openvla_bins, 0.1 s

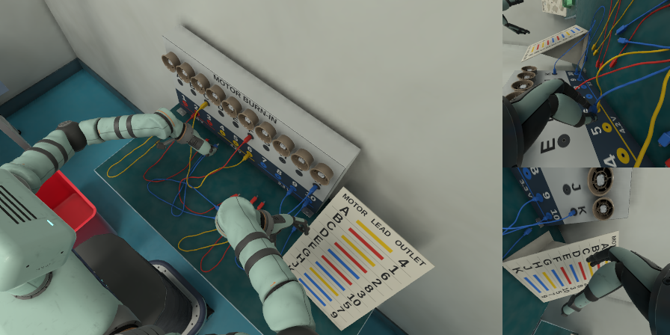R 93 185 797, 32 78 54, 78 -54 31, 81, tips 13 -10 103, 18 89 104, 3 90 105. L -130 -64 1074, 34 -2 94, -76 -59 26, 1, tips 12 -29 105, 13 -48 106, 5 -38 53. Base. Camera 1075, 4 -45 -89

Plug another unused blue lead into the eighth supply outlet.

128 128 128 128 128 128 255 128 128 128 128 128 128 128 128 128 131 136 124 128 128 128 0 127 130 130 127 125 130 128 128 128 128 128 128
